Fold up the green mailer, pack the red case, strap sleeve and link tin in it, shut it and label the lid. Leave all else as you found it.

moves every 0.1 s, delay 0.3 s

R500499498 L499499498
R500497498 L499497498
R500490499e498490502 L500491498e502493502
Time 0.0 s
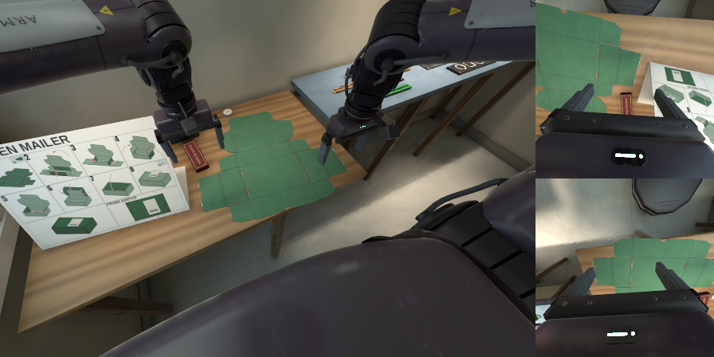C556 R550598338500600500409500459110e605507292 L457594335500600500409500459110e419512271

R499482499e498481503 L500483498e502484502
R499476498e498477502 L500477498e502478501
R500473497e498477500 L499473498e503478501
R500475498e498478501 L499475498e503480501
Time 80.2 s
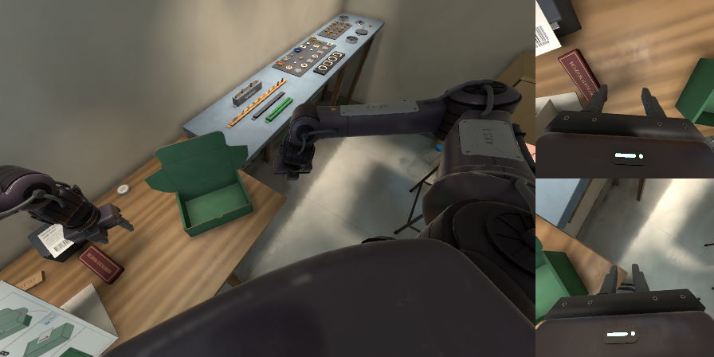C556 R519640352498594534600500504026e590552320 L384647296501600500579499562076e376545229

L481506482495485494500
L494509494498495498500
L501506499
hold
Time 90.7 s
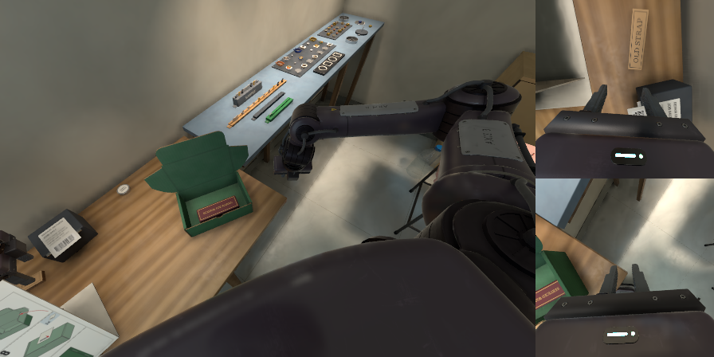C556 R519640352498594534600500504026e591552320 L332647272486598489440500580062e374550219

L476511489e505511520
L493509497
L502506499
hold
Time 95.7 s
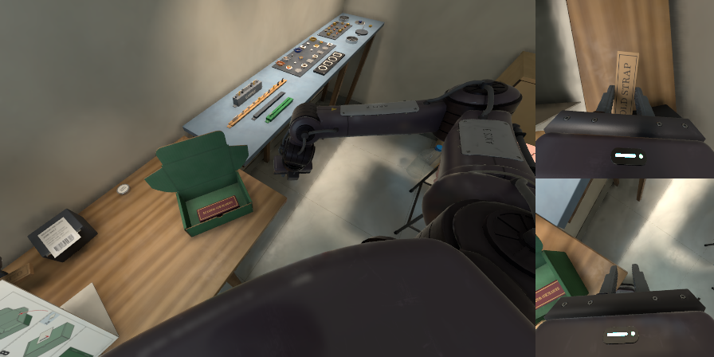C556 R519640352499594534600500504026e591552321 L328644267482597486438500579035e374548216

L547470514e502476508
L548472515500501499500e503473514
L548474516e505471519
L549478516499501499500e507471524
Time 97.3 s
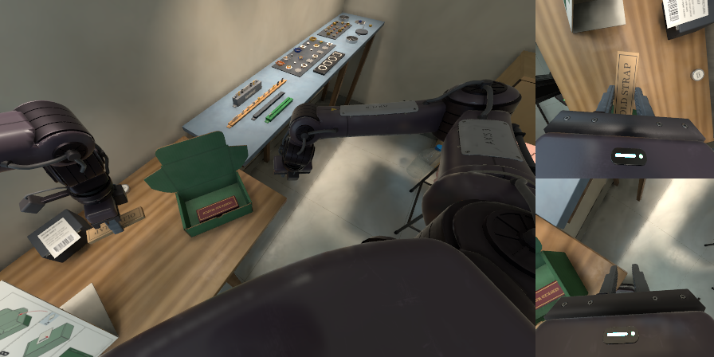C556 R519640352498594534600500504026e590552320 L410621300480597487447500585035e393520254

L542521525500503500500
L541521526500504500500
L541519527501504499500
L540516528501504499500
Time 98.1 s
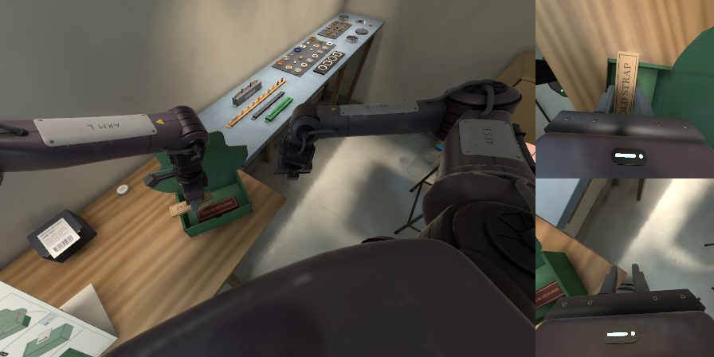C556 R519640352498594534600500504026e590552320 L447638324480597489456501590035e425535280

hold
L497501497
hold
hold
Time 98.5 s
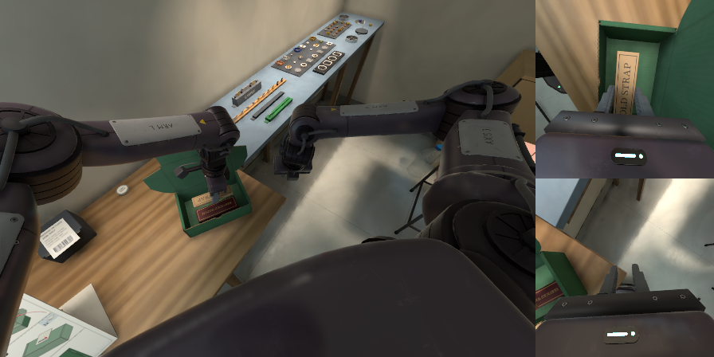C556 R518640352498594534600500504026e589552320 L455643330479597490458500591035e433539283

hold
hold
L497500498
L496500498
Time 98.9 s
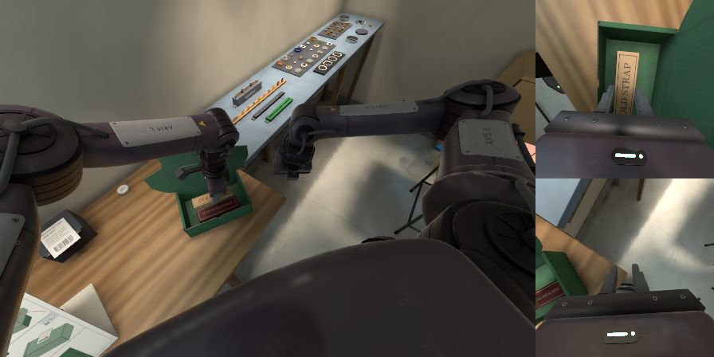C556 R519640352498594534600500504026e590552320 L455643330479597490458500591035e433539283

L497500499
hold
hold
hold
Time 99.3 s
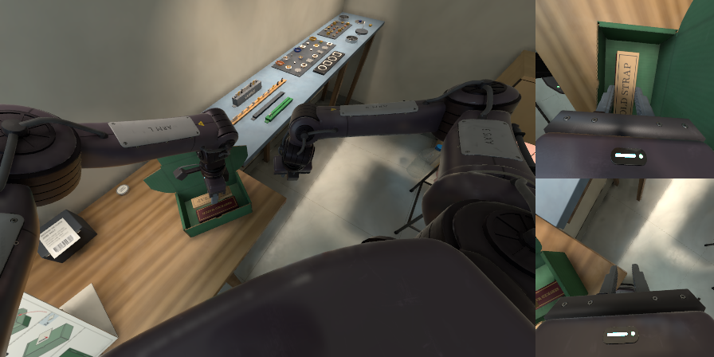C556 R519640352498594534600500504026e590552320 L455643330479597490458500591035e433539283

L501513498
L502526499
L502531499
L500529499
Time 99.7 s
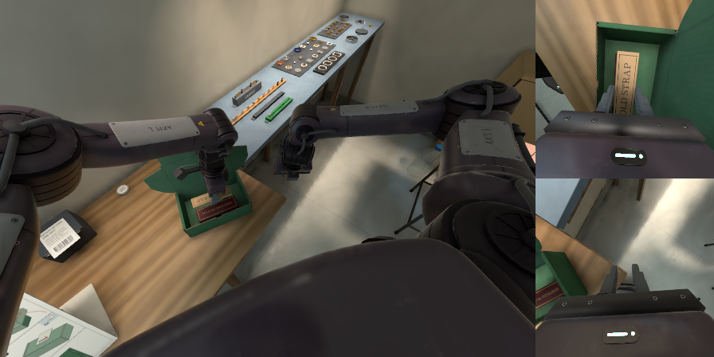C556 R519640352498594534600500504026e590552320 L455645330479597490458500591035e433540283

L500523499
L499516498e504519499
L499510498
L499506498500500500515
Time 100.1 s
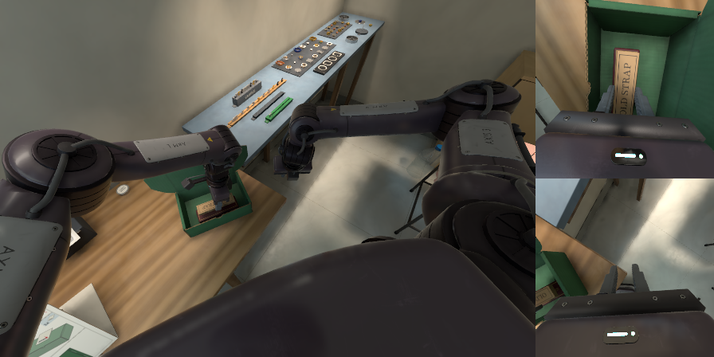C556 R519640352498594534600500504026e590552320 L455658330479597490458500591035e437549284

L500502499
L500500498
hold
L499498498
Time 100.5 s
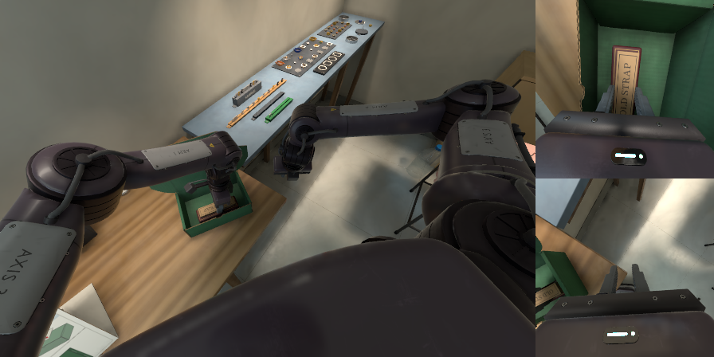C556 R519640352498594534600500504026e590552320 L455662330479597490458500591040e438553284

L499492499
L499483498
L499468498
L496456497500502500500
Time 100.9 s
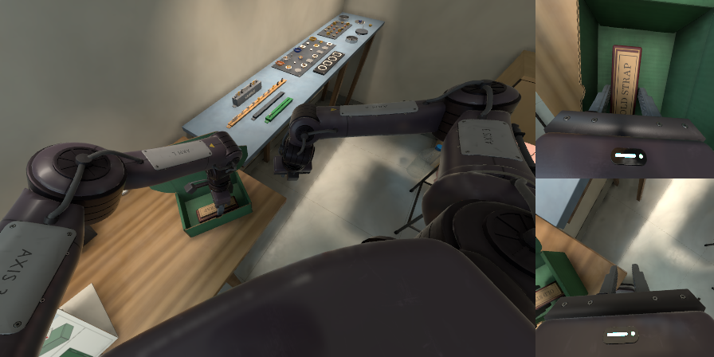C556 R519640352498594534600500504026e590552320 L455660330479597490458500591050e437553284

L482461493500513501500
L466475489500526503500
L454488485500534504500e468472487
L450496483500536505522e467473483
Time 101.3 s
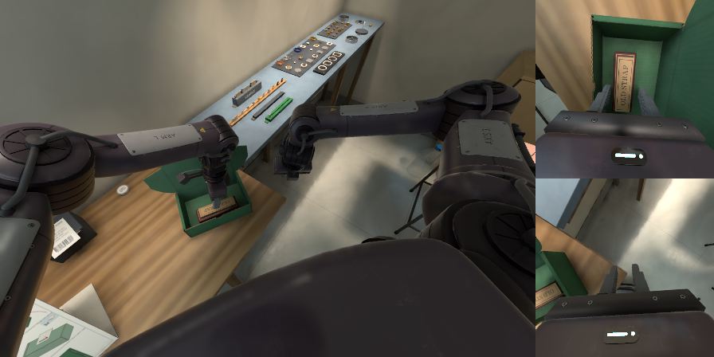C556 R519640352498594534600500504026e589552320 L452645329478597492466500594050e429541282

L449499483501535505500e462483479
L450500484501533505500e453497473
L450501486502531505500e447508466
L449503488503530504500e447513459
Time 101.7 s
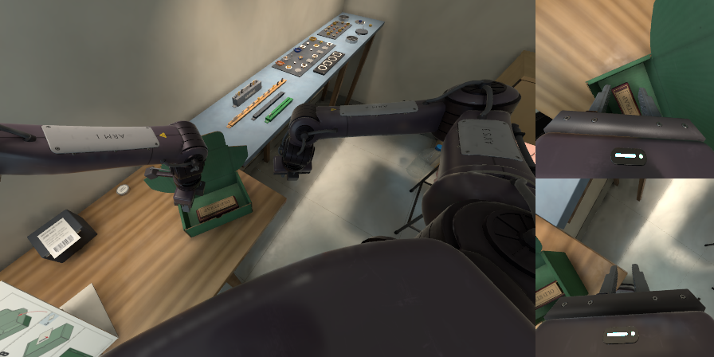C556 R519640352498594534600500504026e590552320 L431642323471595507518498598050e413530274

L449504492504529504500e450515452
L449505496504528505500e456520449
L450506502505527505500e463524448
L450507507506527505500e471523448
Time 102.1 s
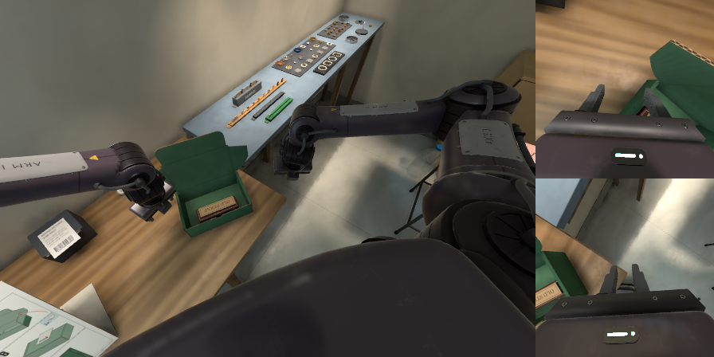C556 R519640352498594534600500504026e590552320 L410643319472593524560497580072e390534256

L452509514506525504500e481522461
L454510521506523504500e490521475
L458510528506517503500
L461509533504510502500
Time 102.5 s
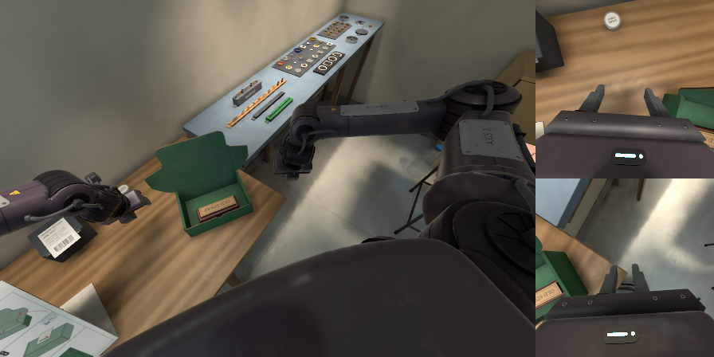C556 R519640352498594534600500504026e590552320 L388647322478588541586497551072e378543235

L465505538502501502500
L468501541501492502500
L470496542500486501500
L473493540500485501500
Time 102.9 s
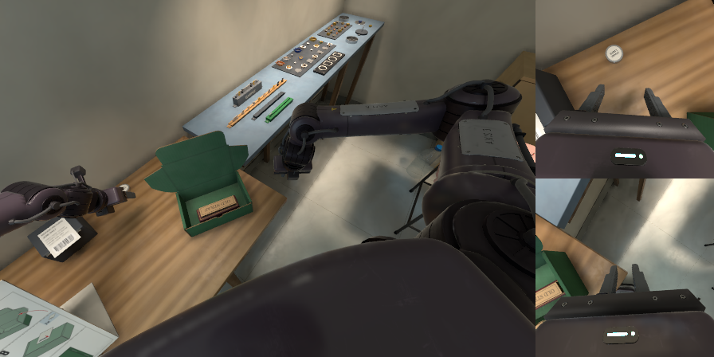C556 R519640352498594534600500504026e591552320 L370651336482585549593498537072e379549239

L486498524500490501500
L498505507
L502505499
hold
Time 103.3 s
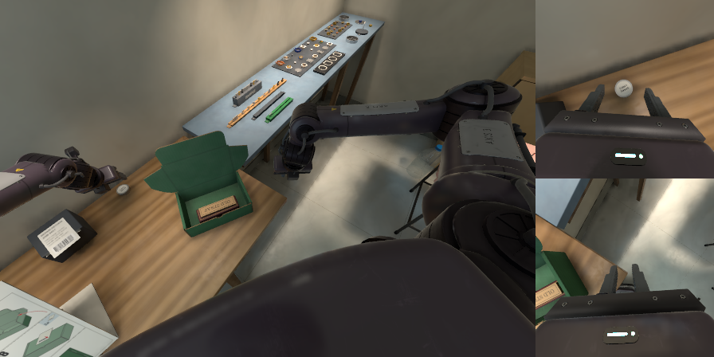C556 R519640352498594534600500504026e590552320 L358650351472585545585500553072e388554253

hold
hold
hold
hold
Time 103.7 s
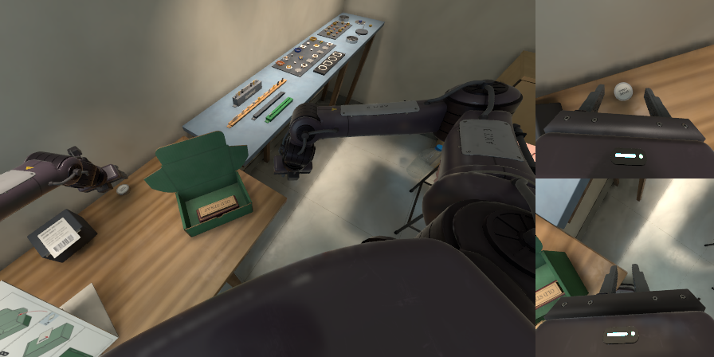C556 R519640352498594534600500504026e591552320 L358652351471585545584500554072e389555255

L501499499
L502498499
hold
hold
hold
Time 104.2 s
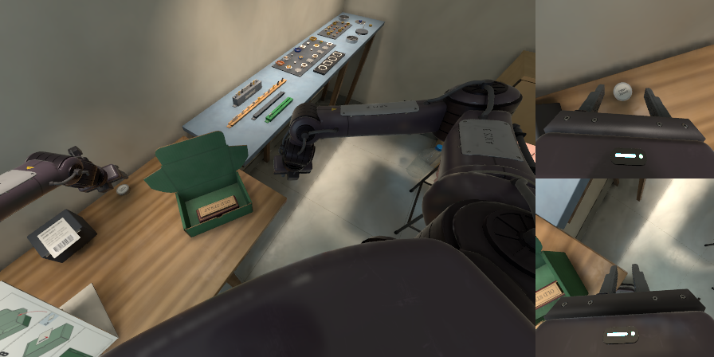C556 R519640352498594534600500504026e590552320 L358652351471585545584500554072e389555255

L500516499500500500496
L501531498
L502531498
L500521499
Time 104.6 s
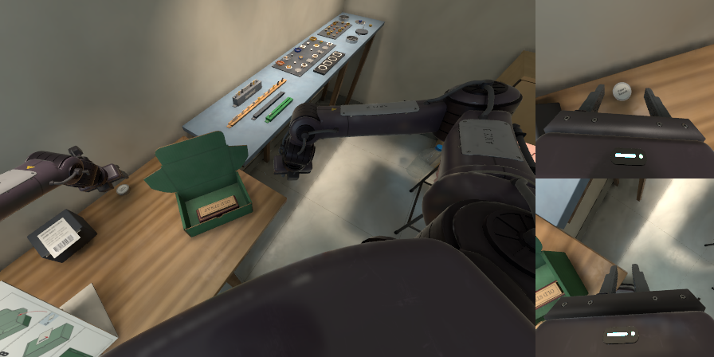C556 R519640352498594534600500504026e590552320 L358654352471585545584500554072e390557256

L501514499500500500496
L501508498
L501503498501500500497
hold
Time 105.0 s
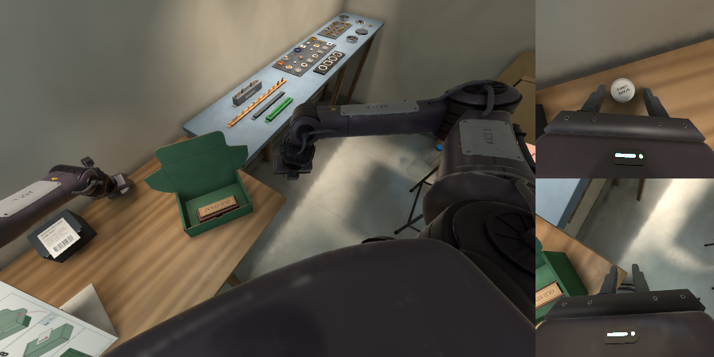C556 R519640352498594534600500504026e591552320 L359665352472585544584500554064e395565258

L500499498
L500499498500500500496
hold
L501499499500500500496
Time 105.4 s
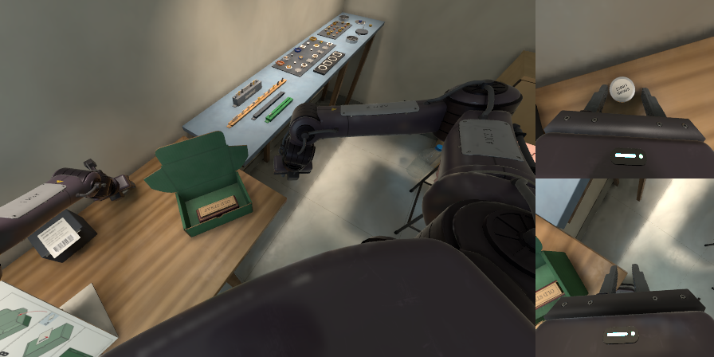C556 R519640352498594534600500504026e590552320 L359667352472585545584500554061e395566258

hold
L501498498500500500496
hold
L500498498500500500496
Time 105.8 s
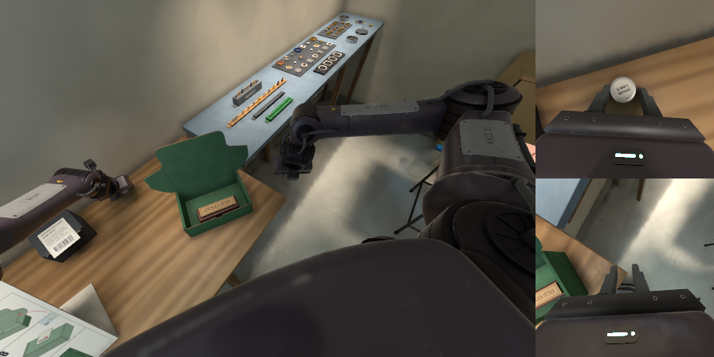C556 R519640352498594534600500504026e590552320 L359667352472585545584500554053e395566259

hold
L500499499500500500496
hold
L501499498500500500496
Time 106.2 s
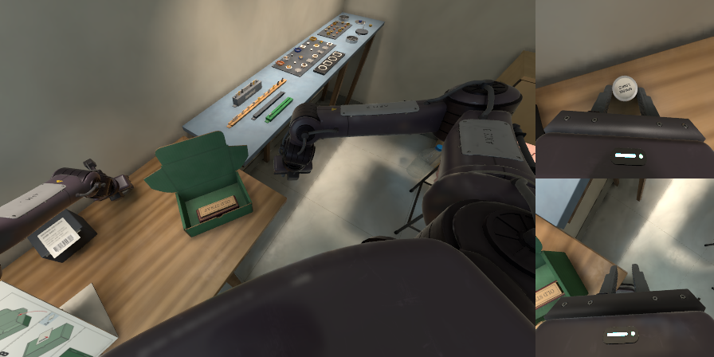C556 R519640352498594534600500504026e590552320 L359666351472585545584500554046e395566258

hold
hold
hold
hold
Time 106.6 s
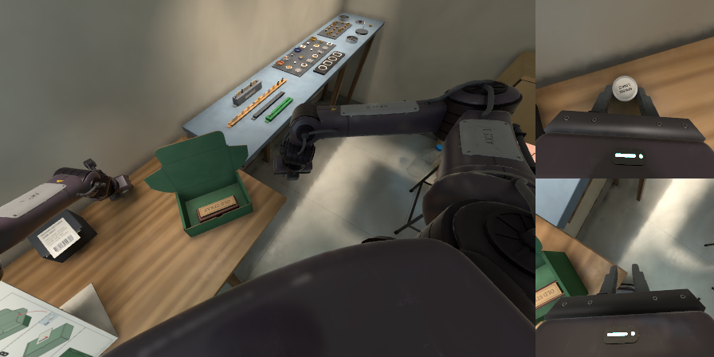C556 R519640352498594534600500504026e590552320 L359666351472585545584500554045e395566259

hold
L500499498
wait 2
L500492498
L501484497
L507469492
L516460483e477467481
L526463474500501500500
L535473466
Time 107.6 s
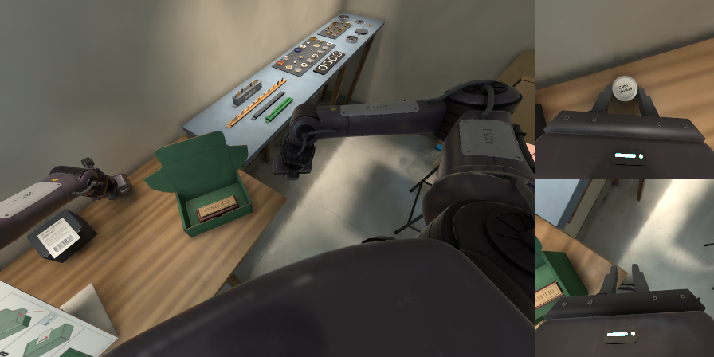C556 R519640352498594534600500504026e591552320 L359662351472585545584500554045e391560255

L539480464500501500500
L541484464500502500500
L543489466
L545492468499502499500e494493489
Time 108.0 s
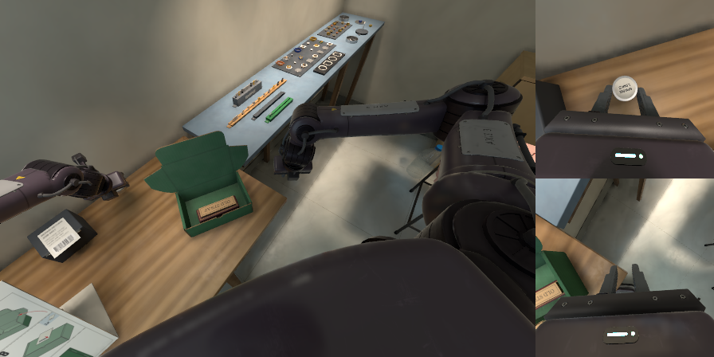C556 R519640352498594534600500504026e590552320 L371648339472585545585500553045e381549242

L549496472499503499500
L552497477500503500500
L554497486500502500500
L555494496500503500500
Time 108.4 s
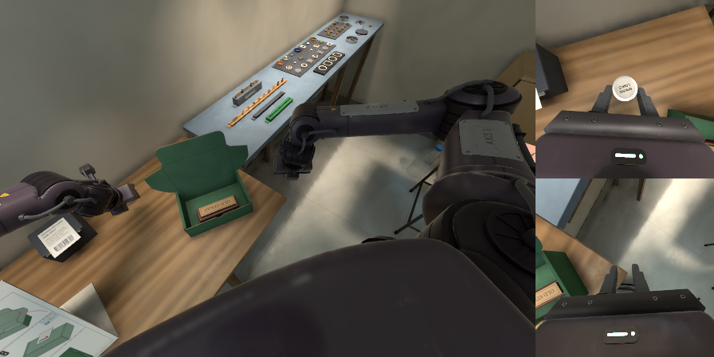C556 R519640352498594534600500504026e590552320 L390643326474585546586500550045e378546235

L555492507500503500500e519501538
L553492516500502500500e525501545
L550491524500502500500e529503545
L547493529500502500500e533504543
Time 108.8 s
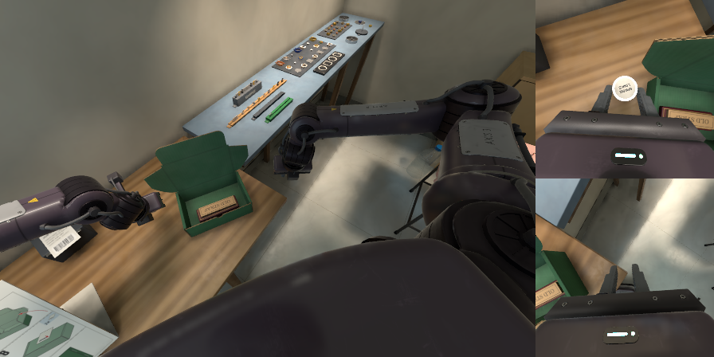C556 R519640352498594534600500504026e590552320 L414641322476585547589500546045e382547245

L543498532500502500500
L537502532500502500500
L523507520
L507509506
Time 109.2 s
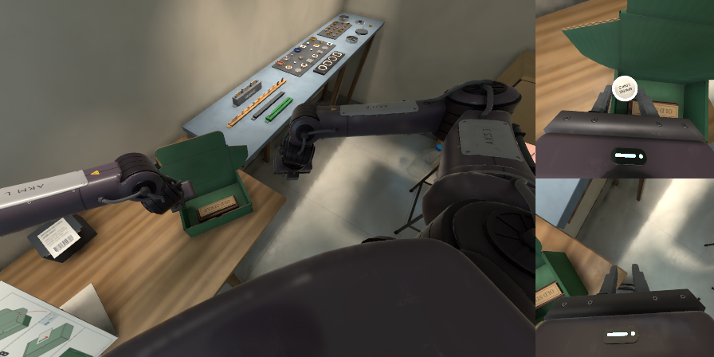C556 R519640352498594534600500504026e590552320 L435639333477585548590500544045e396549264

hold
L497501497
hold
hold
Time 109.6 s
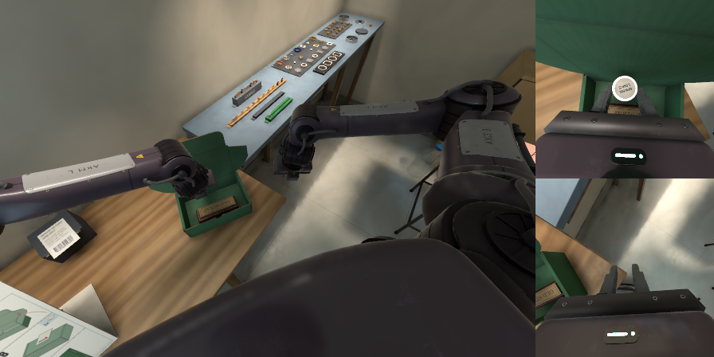C556 R519641352498594534600500504026e590552320 L443642340477585548590500543045e401551268

hold
hold
hold
hold
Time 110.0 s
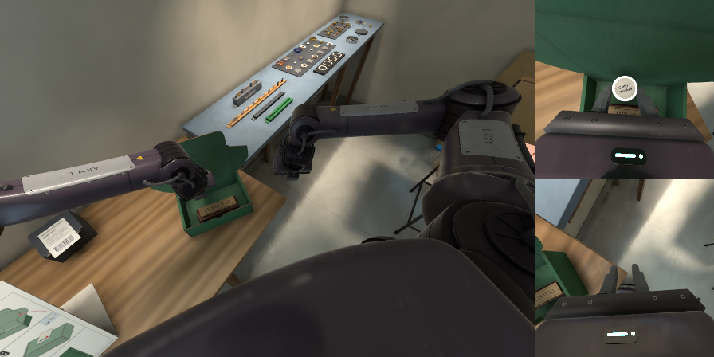C556 R519640352498594534600500504026e590552320 L443642340478585548591500543045e402551268

L499499499
hold
hold
hold
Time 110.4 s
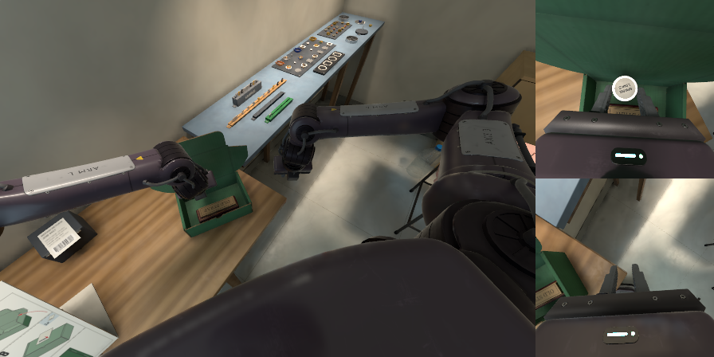C556 R519640352498594534600500504026e590552320 L443642340478585548590500543045e402551268

R484499508500482500506 L500517497500501500490
R469498517501464500500 L500534496
R467494519501457500500 L499541497
R472488518500456500500 L499538499
R478482517500456501500 L500531498
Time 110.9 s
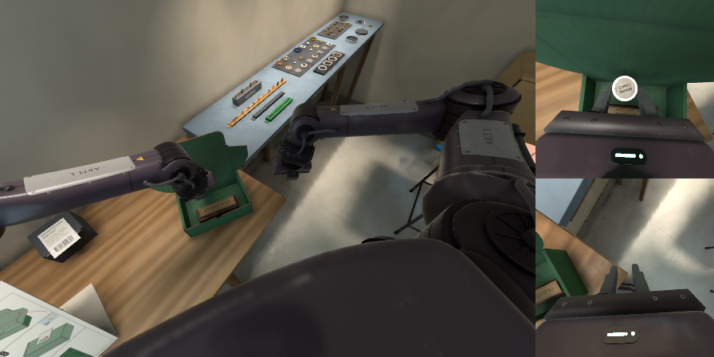C556 R514640355492594533597500522026e589552321 L443648340478585548591500542045e402555269

R483477516501457501500e494487504 L500522498e508510503
R487472516501457500500 L500514498
R487470515501457500500 L500507499501500500513
R484471512500457500500
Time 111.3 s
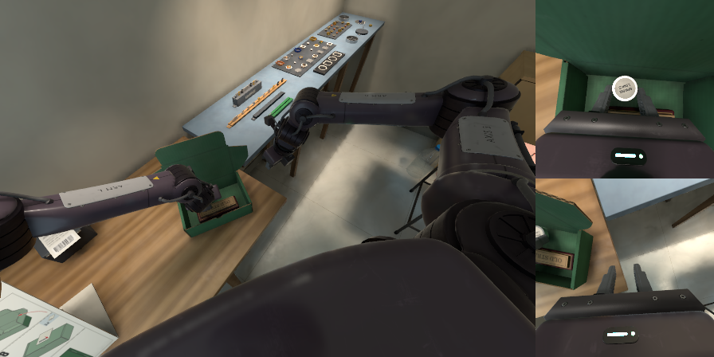C556 R503635363473594522564500577032e588548321 L443663340478585548591500542045e406562269

R479474509500457500500 L499499499500500500500
R468479502500457500500 L499493499
R463484496500460499500 L500483499
R475490495500475499500 L499467498
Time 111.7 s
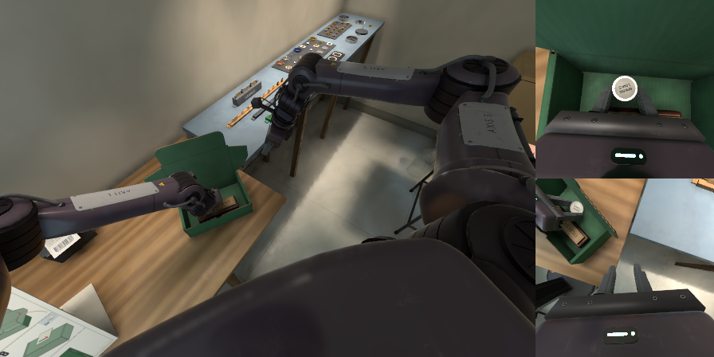C556 R497623370465594501504500600032e578542326 L443666340478585549591500542057e406563269

R491496497500491500500 L499452498
L500446496499503500500
R503499498 L499446494498508500500e484468491
L494448490496519501500
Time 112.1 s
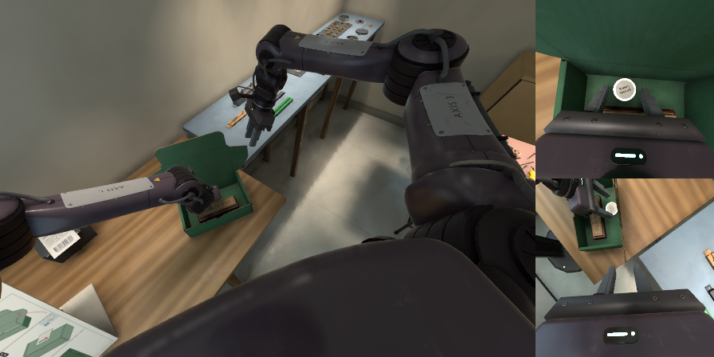C556 R486617369469594485458501591032e563537330 L443656339478585548591500542058e404557268

L488451485493530501474
L481455482491537502500
L476458481490539503500
L472462484488540504500
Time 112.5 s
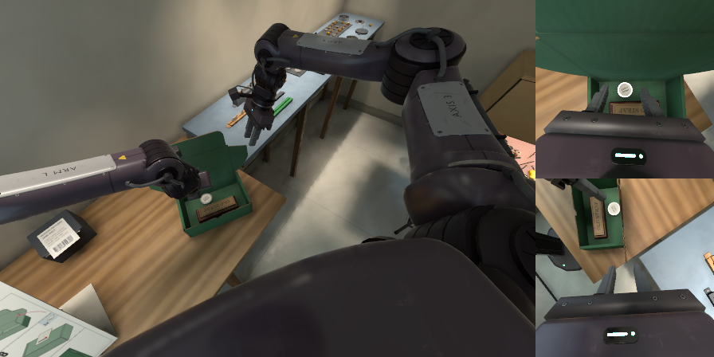C556 R485617369469594485458500591032e562537330 L441633337487587548598502522058e391541259

L467465489487541505500
L463469497487541506500e506474499
L462476504486541507500e518474517
L465492512486541508500e531481536
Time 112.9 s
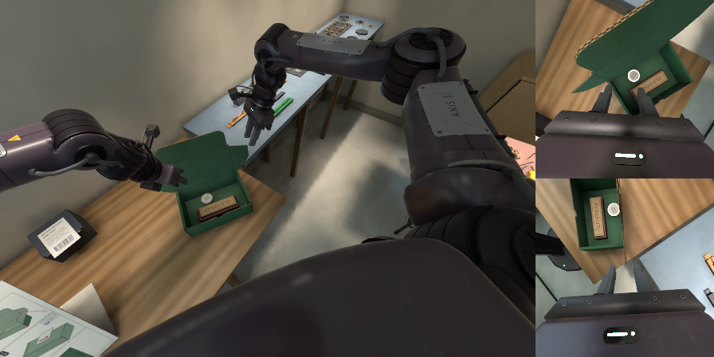C556 R486617369469594485458500591032e563537330 L430615330507594535593506464032e385530246

L471507516488538508500e539491545
L484513511493524506500
L495511503
L499506497
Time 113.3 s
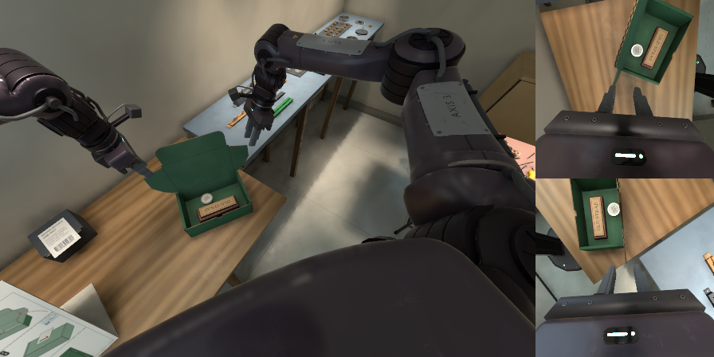C556 R486617370469594485458500591032e563538330 L414609333511599508554501416032e395522257

hold
hold
R500500499
hold
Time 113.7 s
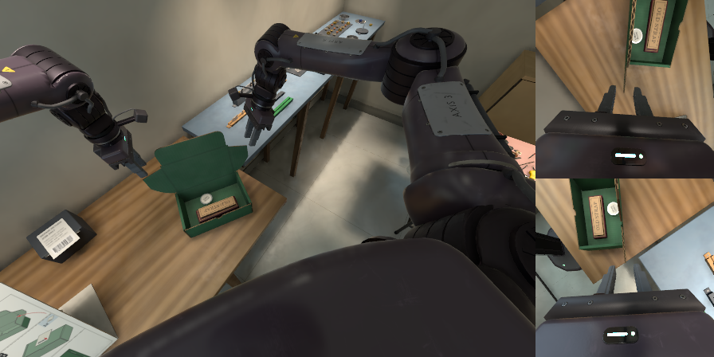C556 R486617369469594485458500591032e563537330 L411613335508600503542499409032e397522259

hold
R501500498
hold
hold
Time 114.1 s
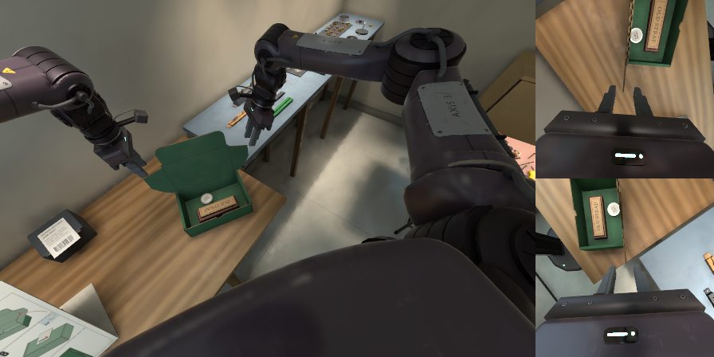C556 R486617369469594485458501591032e563537330 L411613335508600503542499409032e398522260

hold
R495512497500500500488 L500513499500500500488
R490523494 L500525499
R490525494 L500527499
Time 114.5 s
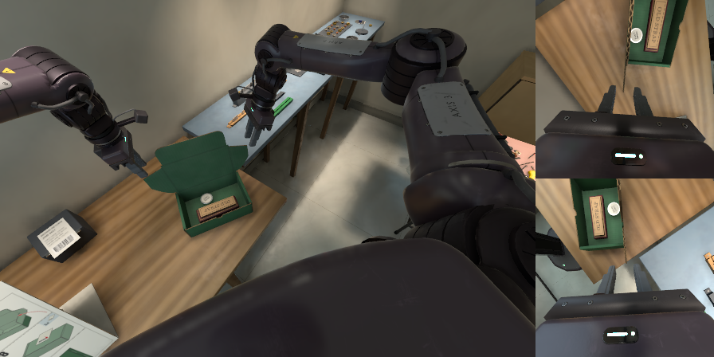C556 R486617369469594485458500591032e563537330 L411613335508600503542500409032e397522260

R492518496501500500474 L500520499
R497510497 L501510498501500500471
R500502497
hold
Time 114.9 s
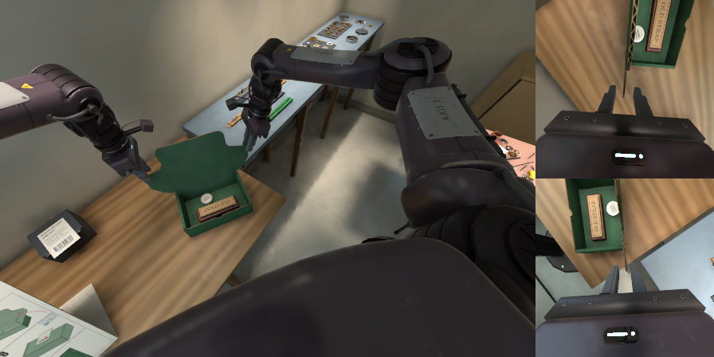C556 R482626368469594485458501591013e560542330 L411622335508600503542499409022e398528261

R501501497500502500500 L500499499500498500500
R502501493500512500500 L502499496500488500500
R503501487500524500500 L505499491500476500500
R503501481500536500500e529508494 L510499487500464500500
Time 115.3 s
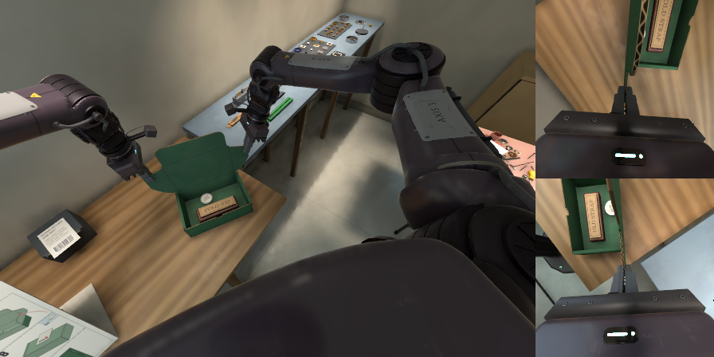C556 R482627368469594486458500591002e560542331 L411624335508600504542500409002e397528262

R501501476500546500500 L514499486500455500500
R497502473501550501500 L518500487502450500500
R494503473502550502500 L520501488504449500500
R490504474503549504500 L521502490506451500500
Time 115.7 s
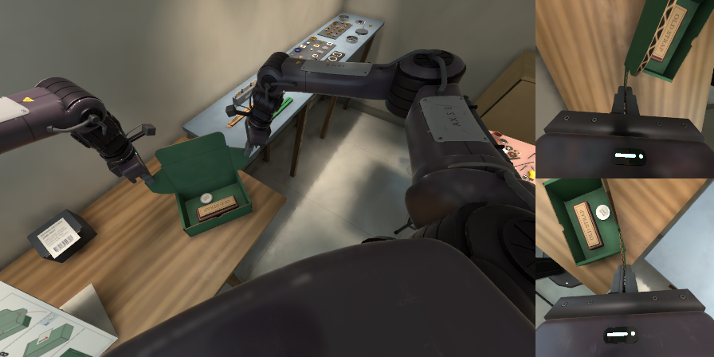C556 R483627362465594500499499600002e573546328 L414624331505600507576501435002e392531257

R488506475505547506500 L521503492508454500500e500508502
R489508477508542509500 L521505493512458499500e499507500
R490511478511537511500 L520508491517462500500
R495515481515525513500 L516512487521475503500
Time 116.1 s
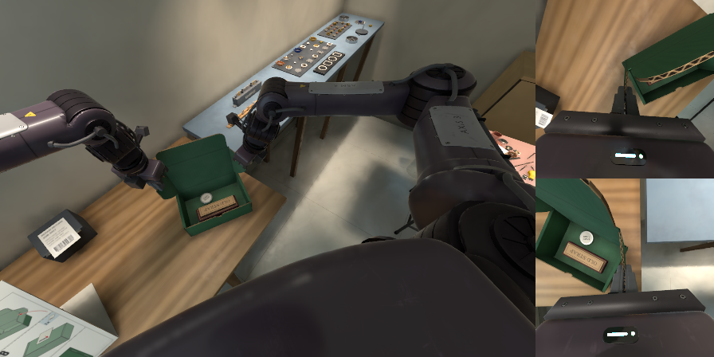C556 R480628352472591530568497573002e570551329 L423625327496599516600503504002e389536255

R500518483519510512500 L512515485522489506500
R504518485519502510500 L509516485521497508500
R504518488517501509500 L508515487518500508500
R504518490517500508500 L506515489517501508500
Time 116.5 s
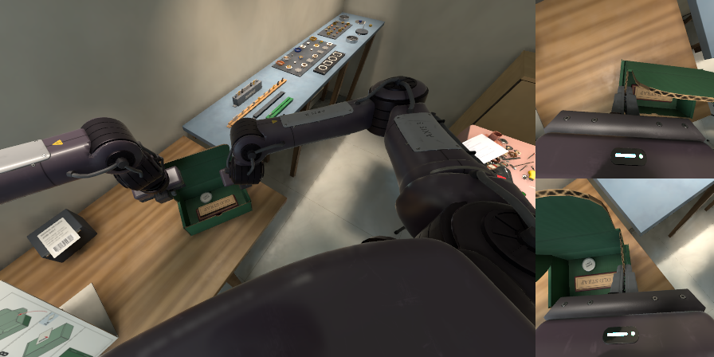C556 R477633343475577559593503536002e562559329 L430629323481591538588498548002e389540254

R505518492518499506500 L505516491517502508500
R504516495516498505500 L504515492515502507514
R502509497509499503500 L502508494508501504500
hold
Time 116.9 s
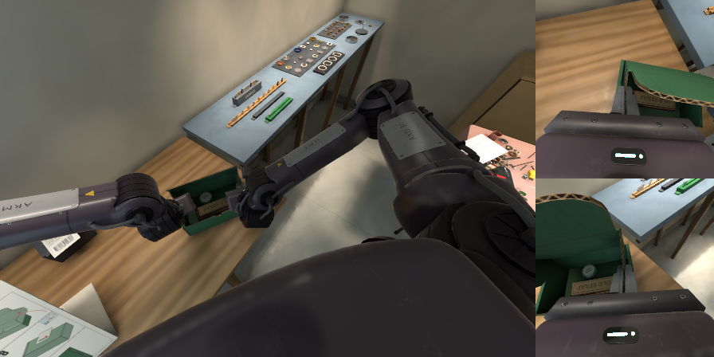C556 R478641339467552578593506536002e547552331 L432636318470573562588495548002e388548256

hold
hold
L501499500500500500500
L501497497500501501510
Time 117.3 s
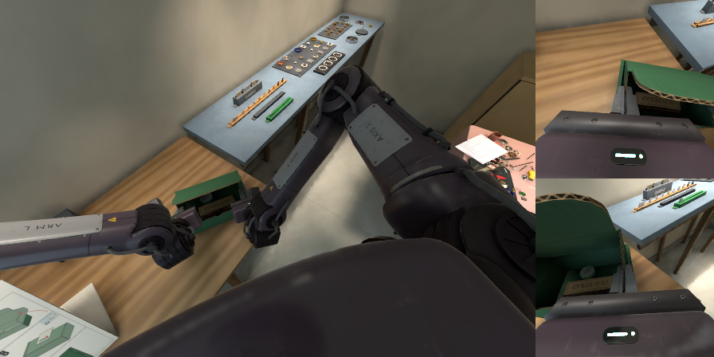C556 R479644338464542583593505537002e540552330 L433639316467564569588495547010e390550257

L505490487499502502500e497506495
L508483480499502502500
L509484482
L504489487e494527484
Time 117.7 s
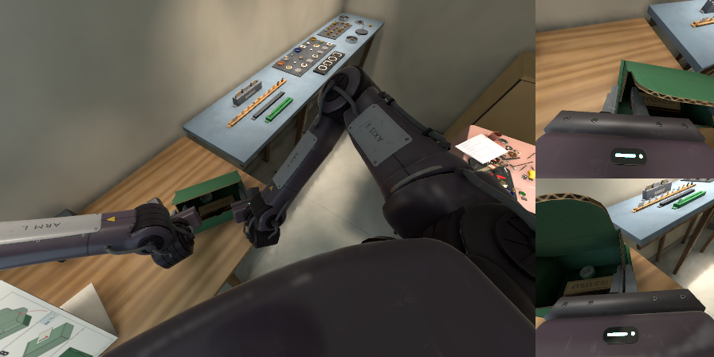C556 R479644338464542584593505537002e540552330 L434638315467564570589496546026e389551256

L495493489e491504486
L485494488500499500526e487474489
L475491487501496497500e485447487
L472486489504491490500e485442480
